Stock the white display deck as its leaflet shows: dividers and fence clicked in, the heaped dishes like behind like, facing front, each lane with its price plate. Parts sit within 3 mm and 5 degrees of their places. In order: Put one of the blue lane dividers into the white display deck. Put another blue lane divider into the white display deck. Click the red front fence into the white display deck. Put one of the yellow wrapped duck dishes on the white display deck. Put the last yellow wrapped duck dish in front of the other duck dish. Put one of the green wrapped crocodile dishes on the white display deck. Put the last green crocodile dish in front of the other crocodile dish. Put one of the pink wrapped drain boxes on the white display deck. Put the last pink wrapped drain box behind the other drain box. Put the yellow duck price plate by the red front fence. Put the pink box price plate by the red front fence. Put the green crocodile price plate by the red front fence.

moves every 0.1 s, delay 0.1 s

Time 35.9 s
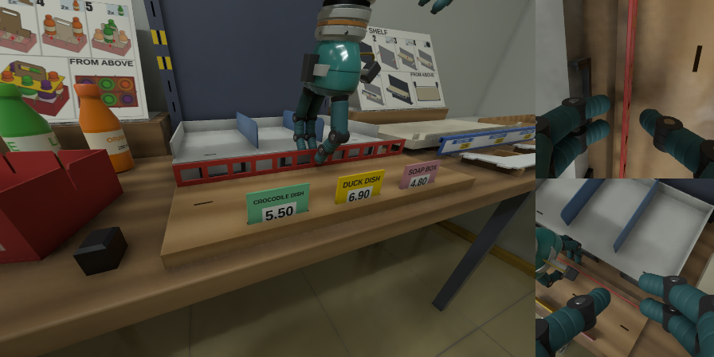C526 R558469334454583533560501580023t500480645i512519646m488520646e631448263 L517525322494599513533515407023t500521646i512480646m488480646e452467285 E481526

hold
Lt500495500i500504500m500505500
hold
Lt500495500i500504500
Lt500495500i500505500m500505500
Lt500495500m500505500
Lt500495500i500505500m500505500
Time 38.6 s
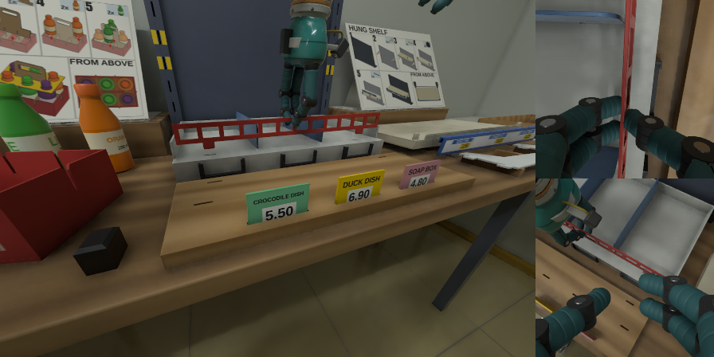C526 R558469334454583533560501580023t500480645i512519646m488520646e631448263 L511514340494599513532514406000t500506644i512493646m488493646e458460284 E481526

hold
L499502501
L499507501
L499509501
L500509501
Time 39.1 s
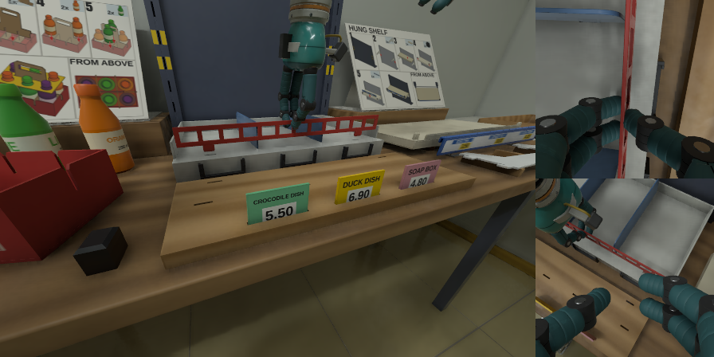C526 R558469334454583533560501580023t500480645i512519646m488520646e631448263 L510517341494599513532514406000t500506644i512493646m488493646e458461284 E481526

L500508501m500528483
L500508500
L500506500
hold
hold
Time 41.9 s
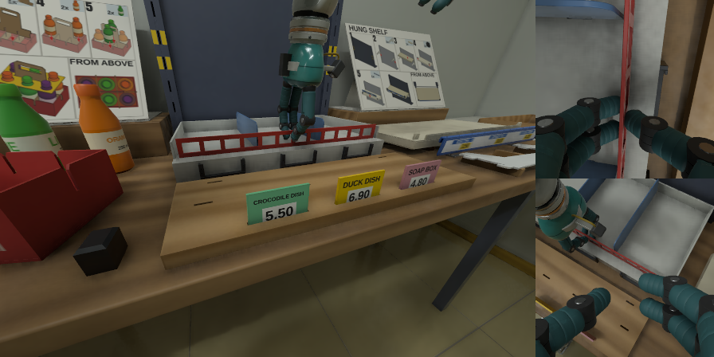C526 R558469334454583533560501580023t500480645i512519646m488520646e631448263 L510521341494599513533514407001t500508643i512490645m488490646e458464284 E481526

Lt500515502i500490501m500490500
Lt500506502i500496501m500496501
L500499500
L500491499
L500481499t500499500m500501500
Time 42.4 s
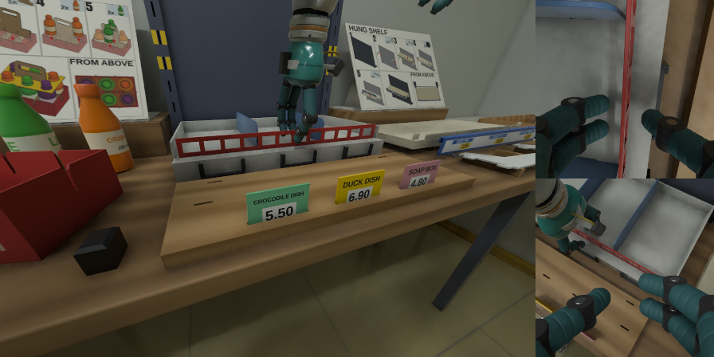C526 R558469334454583533560501580023t500480645i512519646m488520646e631448263 L510521341493599513533514407025t500522646i512480647m488479647e458463284 E481526

L501474499
L501472498
L501466498
L501461498
L500459498
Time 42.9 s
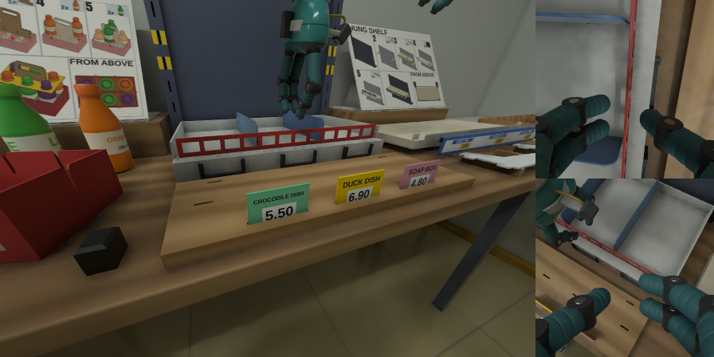C526 R558469334454583533560501580023t500480645i512519646m488520646e631448263 L511505340494599513533515407024t500521645i512480647m488480647e459453283 E481526

L500462498
L500469498
L501478498
L501489500
L500497500
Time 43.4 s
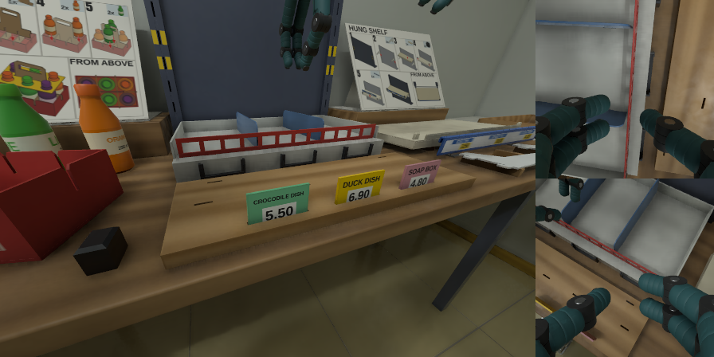C526 R558469334454583533560501580023t500480645i512519646m488520646e631448263 L511488339494599513533514407024t500521645i512480647m488480647e462445281 E481526

hold
hold
R500499500 L500499500
R500492499501500501500e501503503 L500492500e502492498
R500482499e501502506 L500482500501500500500e504480494
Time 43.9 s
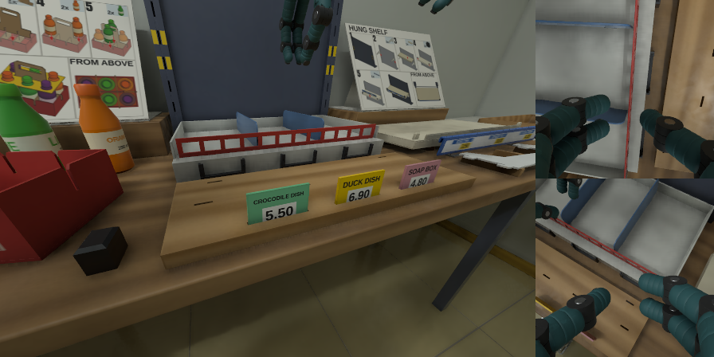C526 R558469334454582533560501580023t500480645i512519646m488520646e631450264 L511488339493599513533514407024t500521645i512480647m488480647e463445280 E481526

R500476499e500497509 L501475499e506472491
R501478500e499490507 L500477499e508473490
R500483501e499487504 L500484500e510477490
R499496502499500499500e499496505 L499497501499500500500e508489494
R498502502e499505506 L500504501
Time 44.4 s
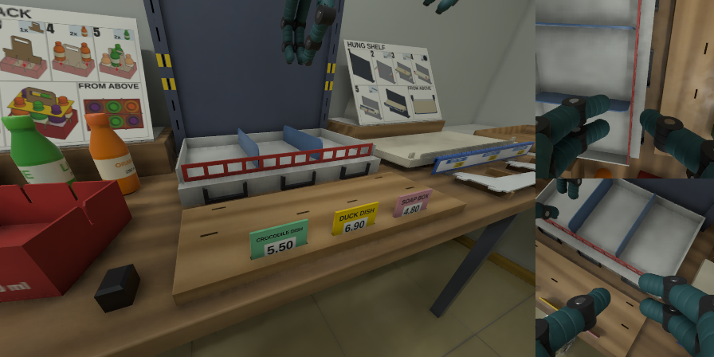C526 R558471332454582534559501581023t500480645i512519646m488520646e631458266 L512490338493599514533515407024t500521645i512480647m488480647e467444274 E481526

L500506501
L500498501500500500500
hold
hold
B504502500
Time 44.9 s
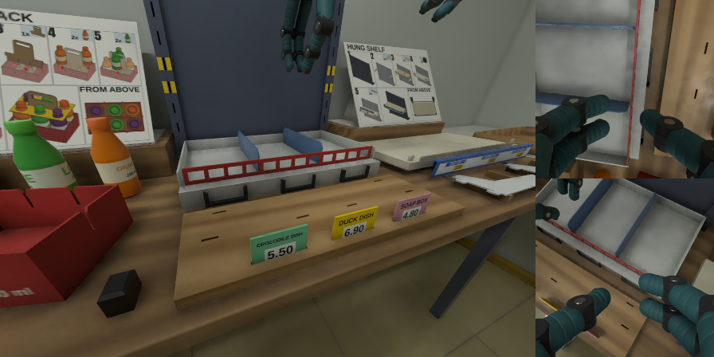C526 R558472332454582533559501580023t500480645i512519646m488520646e631460267 L511491338493599513533514407024t500521645i512480647m488480647e468445274 E481526

B514508500
R499500501 B528515500
B540521500
B548525501
B550527501
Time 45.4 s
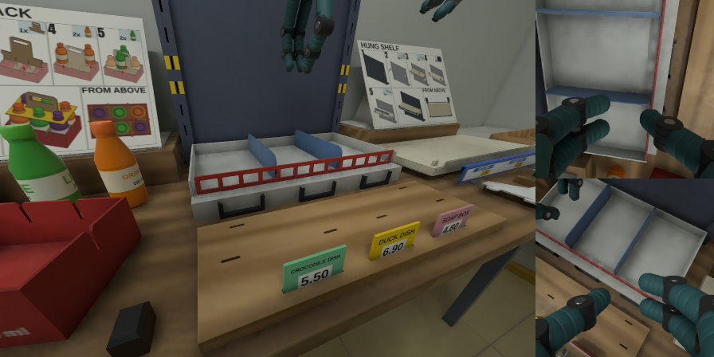C526 R558472332454582533559501580023t500480645i512519646m488520646e631460267 L511491338493599513533514407024t500521645i512480647m488480647e468445274 E481526

B548526500
B542523500
B533518500
B520511500
hold
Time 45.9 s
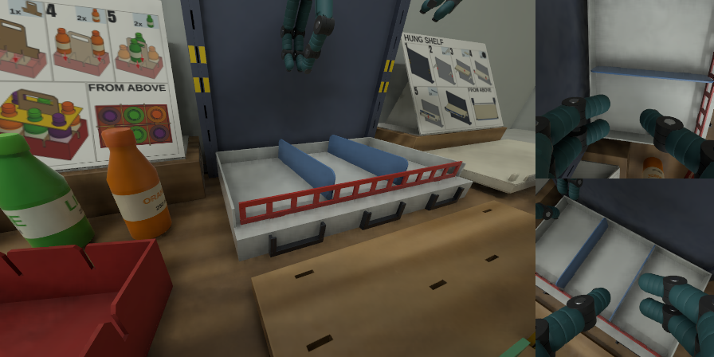C527 R558472332454583533559501580023t500480645i512519646m488520646e632459266 L511491338494599512533514407024t500521645i512480647m488480647e469445273 E481526

hold
hold
hold
hold
hold
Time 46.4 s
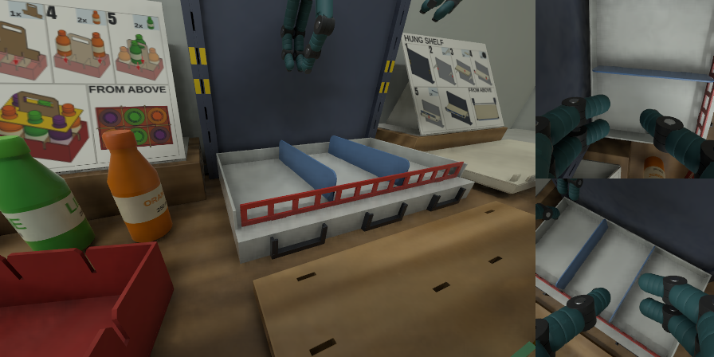C526 R558472332454582533559501580023t500480645i512519646m488520646e631460267 L511491338493599513533514407024t500521645i512480647m488480647e468445274 E481526

hold
hold
hold
hold
B500499500
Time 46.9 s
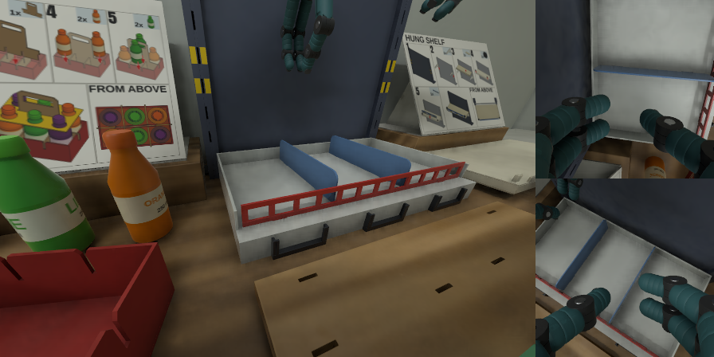C526 R558472332454582533559501580023t500480645i512519646m488520646e631460267 L511491338493599513533514407024t500521645i512480647m488480647e468445274 E481526

B501494500
B502485500
B504478500
B505473500
B505473500
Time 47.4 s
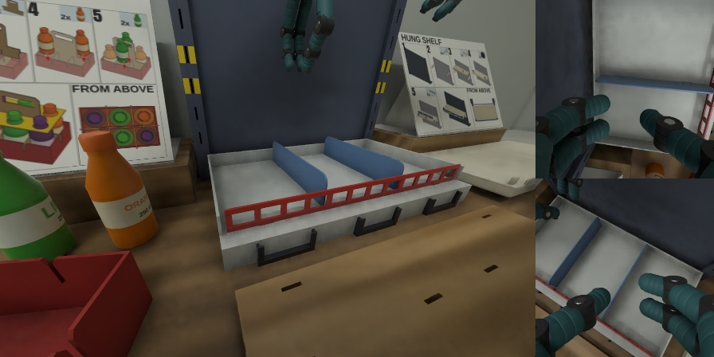C526 R558472332454582533559501580023t500480645i512519646m488520646e631460267 L511491338493599513533514407024t500521645i512480647m488480647e468445274 E481526

B503477500
B502484500
hold
hold
hold
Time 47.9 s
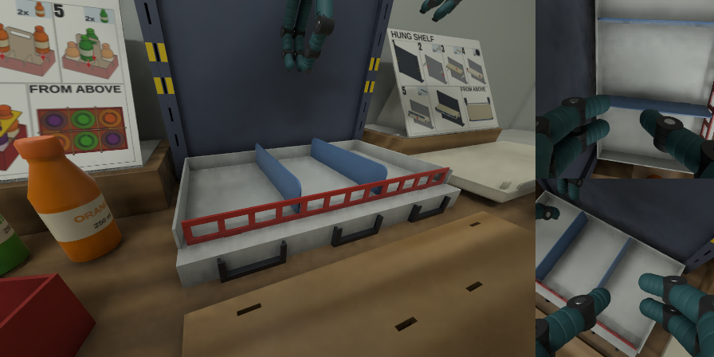C526 R558472332454582533559501580023t500480645i512519646m488520646e631460267 L511491338493599513533514407024t500521645i512480647m488480647e468445274 E481526

hold
hold
hold
hold
hold
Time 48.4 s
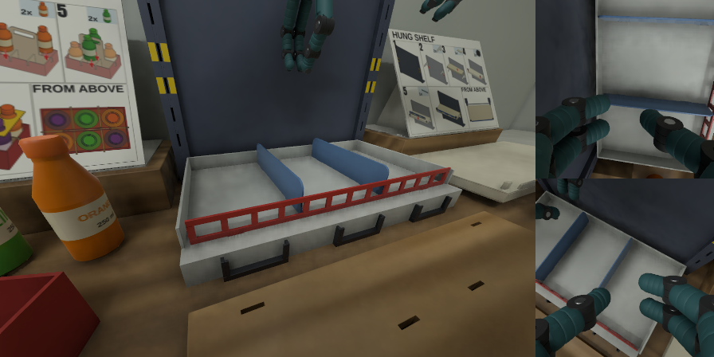C526 R558472332454582533559501580023t500480645i512519646m488520646e631460267 L511491338493599513533514407024t500521645i512480647m488480647e468445274 E481526

L489500492500499500500t500507500i500493500m500493500
L477501484499498499500t500516500i500484500m500484500
L464502477498497499500
L458503472498497499500
L455503469498497499500
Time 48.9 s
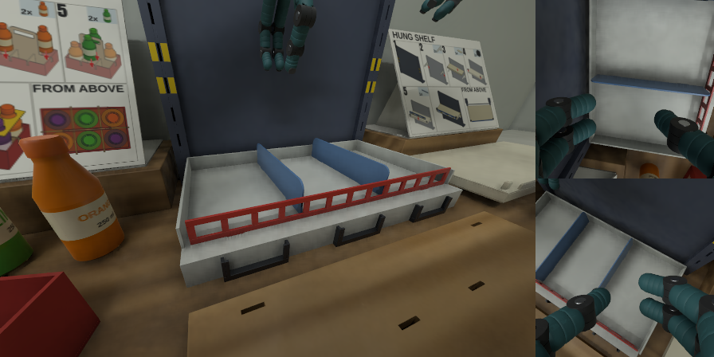C526 R558472332454582533559501580023t500480645i512519646m488520646e631460267 L498492329494599512536513408053t500536646i512466647m488466647e443444277 E481526

L454503468497496499500
L454503468497496499500
L454503468497496499500
L454503468497496499500
L455503468497496499500
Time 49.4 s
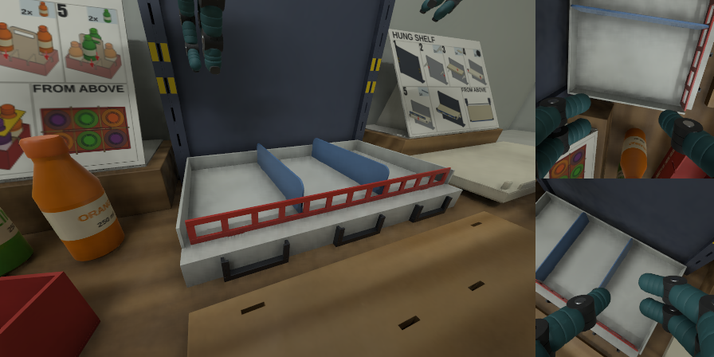C526 R558472332454582533559501580023t500480645i512519646m488520646e631460267 L473493311496600508543509410055t500537645i512464647m488464647e412445270 E481526

L455503469497497499500
L454503469497497500500
L454503469497496500500
L455503468497496499500e460499463
L455503469498496499500
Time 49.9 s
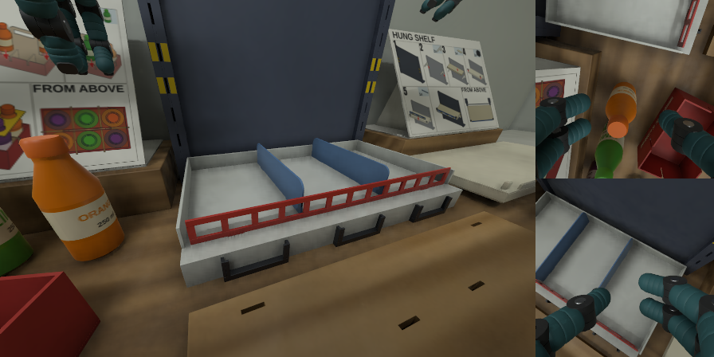C526 R558472332454582533559501580023t500480645i512519646m488520646e631460267 L449495294497600504549505413055t500537645i512464647m488464647e387447253 E481526

L455502469498496499500
L455503469497497499500
L455503469497497499500
L455503469498496499500
L455503469498496499500
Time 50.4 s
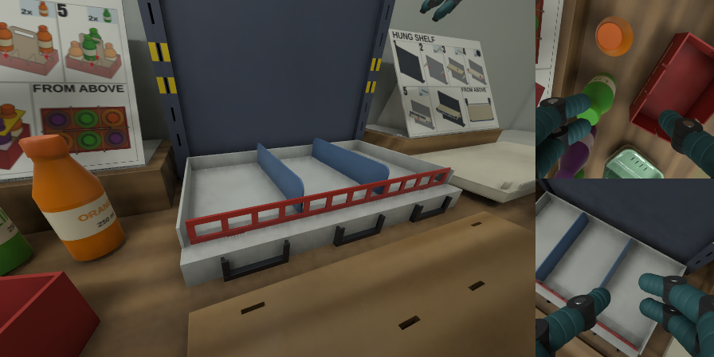C526 R558472332454582533559501580023t500480645i512519646m488520646e631460267 L424496277499600500555501417055t500537645i512464647m488464647e370448226 E481526

L455503469498497499500
L455503469498497499500
L455503469498496499500
L455502469498496499500
L455502469498496499500
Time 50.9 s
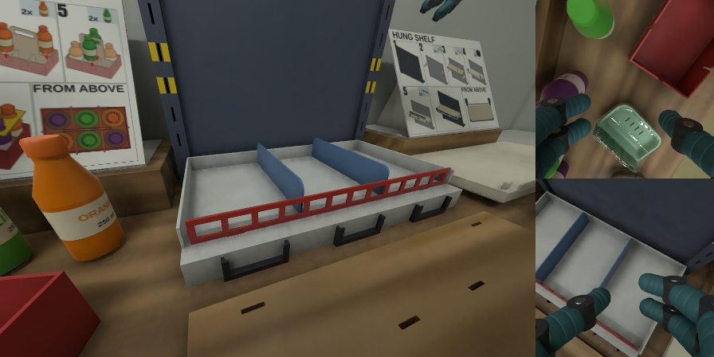C526 R558472332454582533559501580023t500480645i512519646m488520646e631460267 L400498260502600497561497421055t500537645i512464647m488464647e366444194 E481526

L455503469498496499500
L455503469498497499500
L455503469498497499500e513492462
L455503469498496499500
L455503469499496499500
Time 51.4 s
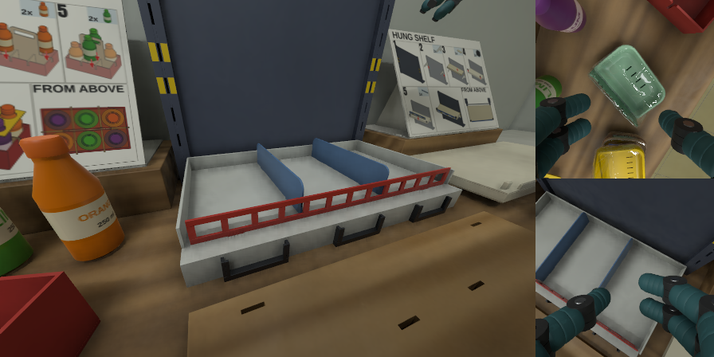C526 R558472332454582533559501580023t500480645i512519646m488520646e631460267 L375500243505600495566492425055t500537645i512464647m488464647e373439171 E481526

L455503468498496499500
L455503468498497499500
L455503469498497499500
L455503469498496499500
L456503470498496499500e502502495
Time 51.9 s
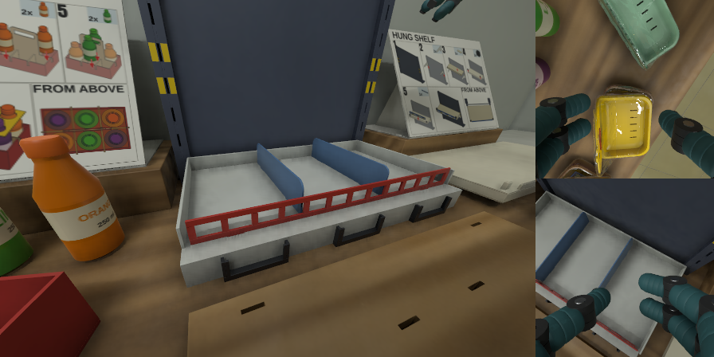C526 R558472332454582533559501580023t500480645i512519646m488520646e631460267 L351501226509599492571488430055t500537645i512464647m488464647e378436163 E481526

L458504471499497499500
L469508479499498500500
L481513487499498500500
L492511495
L498504499
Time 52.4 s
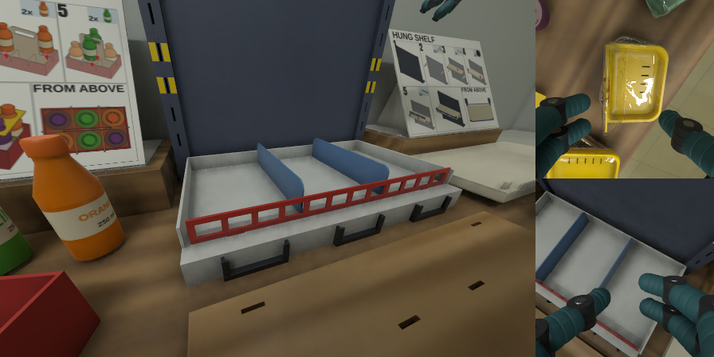C526 R558472332454582533559501580023t500480645i512519646m488520646e631460267 L336506215511599491573486434055t500537645i512464647m488464647e377437164 E481526

hold
hold
L498509499
L496519499499500500500
L496523499
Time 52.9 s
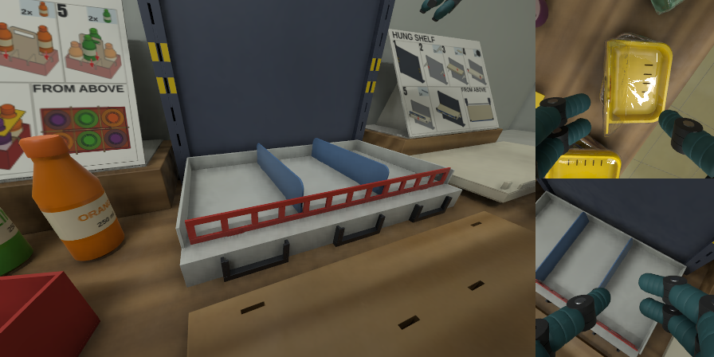C526 R558472332454582533559501580023t500480645i512519646m488520646e631460267 L336510215511599490573486433055t500537645i512464647m488464647e377437165 E481526

L497523499
L499523500
L500522500
L500520500
L500516500
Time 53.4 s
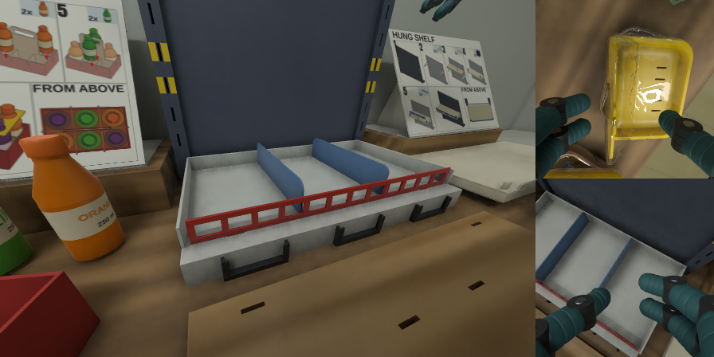C526 R558472332454582533559501580023t500480645i512519646m488520646e631460267 L335522215511599490573485434055t500537645i512464647m488464647e375439168 E481526

L500509500
L500503500
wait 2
Lt500495500i500505500m500505500
hold
Lt500495500i500505500m500505500
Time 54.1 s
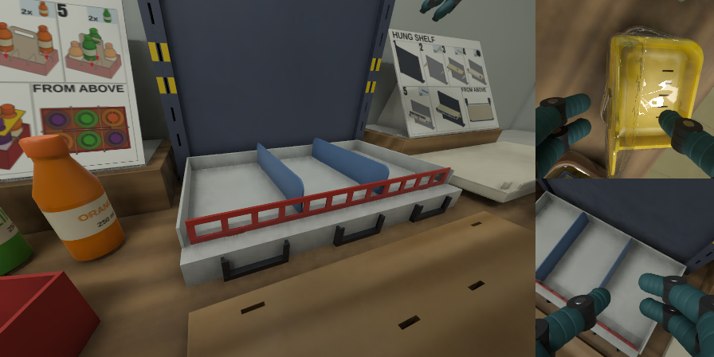C526 R558472332454582533559501580023t500480645i512519646m488520646e631460267 L335524215511599490573485434052t500535646i512466647m488466647e374439168 E481526

Lt500495500i500505500m500506500
Lt500495500i500505500m500506500
Lt500495500i500505500m500506500
Lt500495500i500505500m500506500
Lt500495500i500505500m500506500
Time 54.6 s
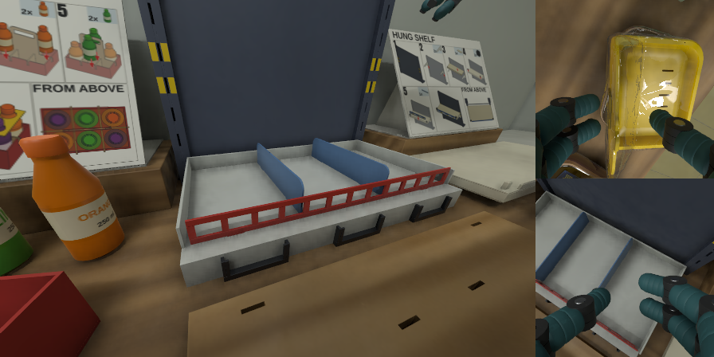C526 R558472332454582533559501580023t500480645i512519646m488520646e631460267 L335524215511599490573485434037t500528646i512473647m488474647e374439168 E481526

Lt500495500i500505500m500506500
Lt500495500i500505500m500506500
Lt500495500i500505500m500506500
Lt500495500i500505500m500506500
Lt500495500i500505500m500506500
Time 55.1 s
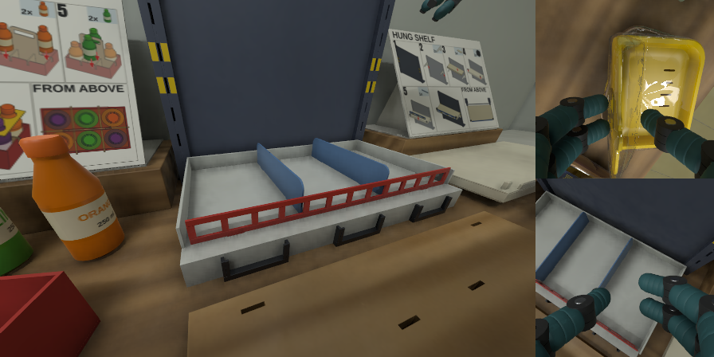C526 R558472332454582533559501580023t500480645i512519646m488520646e631460267 L335524215511599490573485434022t500520645i512480647m488482647e374439168 E481526

Lt500495500i500505500m500506500
Lt500500499i500505500m500501499
Li500506500
Lt500495498i500502499m500505498
Lt500490497i500504498m500508498
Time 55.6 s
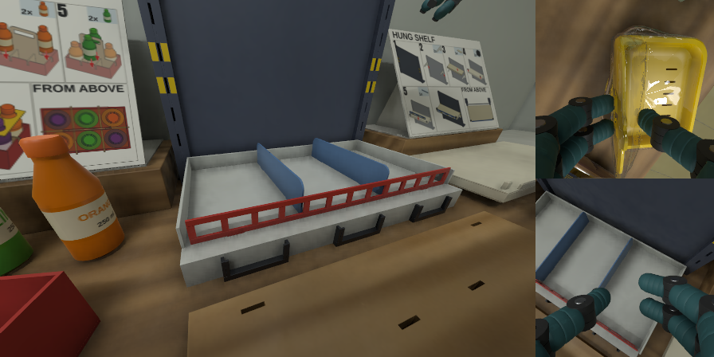C526 R558472332454582533559501580023t500480645i512519646m488520646e631460267 L335524215511599490573485434017t500520645i512486647m488485647e374439168 E481526

Lt500486496i500506497m500510497
Li500507497m500510497
hold
Li500508497
L500497500m500511496
L500492500
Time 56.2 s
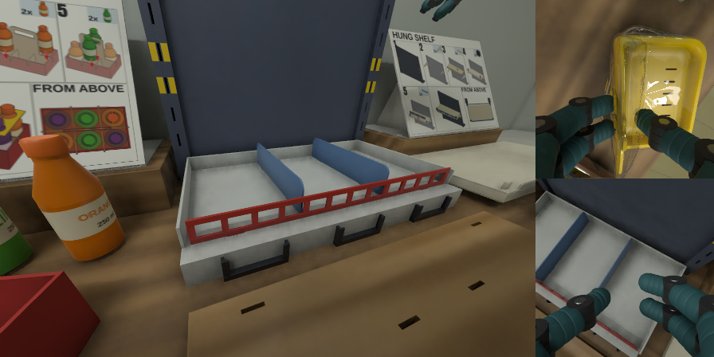C526 R558472332454582533559501580023t500480645i512519646m488520646e631460267 L335524215511599490573485434014t500517645i512485647m488486647e374439168 E481526

L500485500
L500480500
L500479500
L500482500
L500488500e501502496
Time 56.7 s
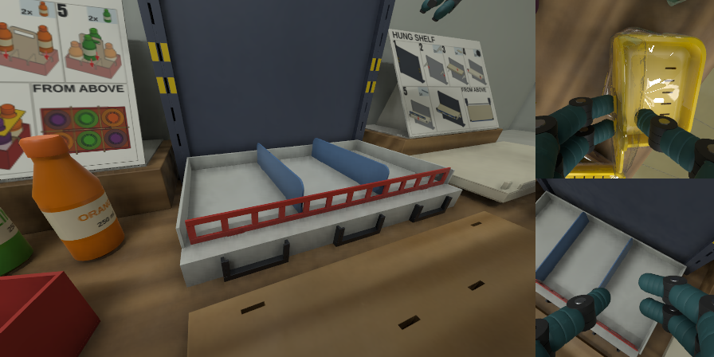C526 R558472332454582533559501580023t500480645i512519646m488520646e631460267 L335515215511599490573486434014t500517645i512485647m488486647e376437166 E481526

L500494500
hold
hold
hold
L500486500
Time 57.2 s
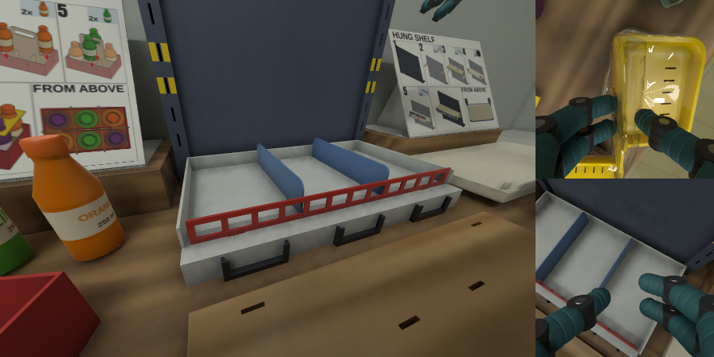C526 R558472332454582533559501580023t500480645i512519646m488520646e631460267 L335513215511599490573485434014t500517645i512485647m488486647e376438165 E481526

L500471500
L501460500
L503456502499501500500
L515464511499502500500
L528477522500503500500
